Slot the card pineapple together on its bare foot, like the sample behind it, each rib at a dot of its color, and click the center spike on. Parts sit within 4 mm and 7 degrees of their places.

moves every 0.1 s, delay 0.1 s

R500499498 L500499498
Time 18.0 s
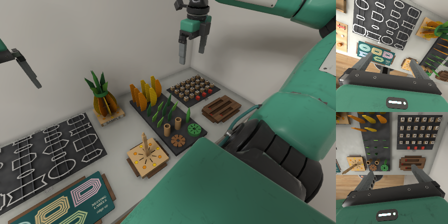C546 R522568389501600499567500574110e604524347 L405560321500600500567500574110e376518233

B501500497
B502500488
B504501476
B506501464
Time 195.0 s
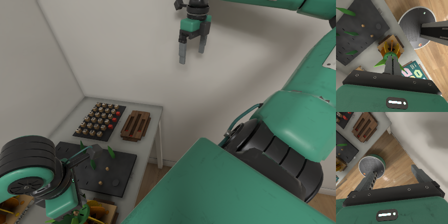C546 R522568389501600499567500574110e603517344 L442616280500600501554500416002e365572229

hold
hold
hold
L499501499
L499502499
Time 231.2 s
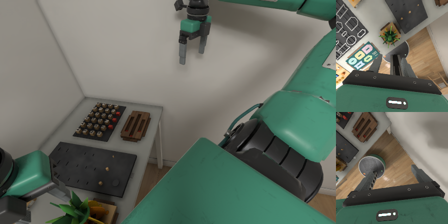C546 R522568389501600499567500574110e603518344 L444583269499600502584499555063e363540223

L500500498500500500526
hold
hold
hold
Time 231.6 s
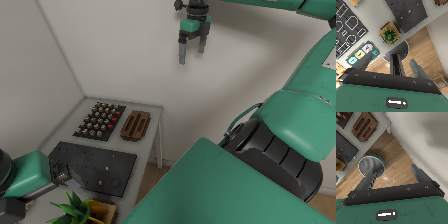C546 R522568389501600499567500574110e604518344 L444583269499600502584499555110e364540223

hold
hold
hold
hold
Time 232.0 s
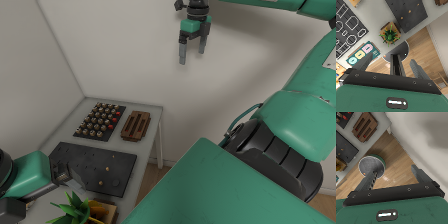C546 R522568389501600499567500574110e604518344 L444583269499600502584499555110e364540223

hold
hold
hold
hold
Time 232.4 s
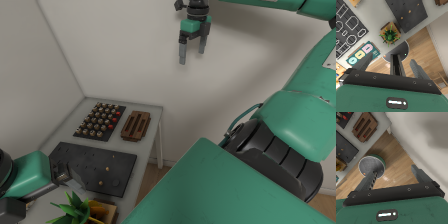C546 R522568389501600499567500574110e604518344 L444583269499600502584499555110e364540223

done
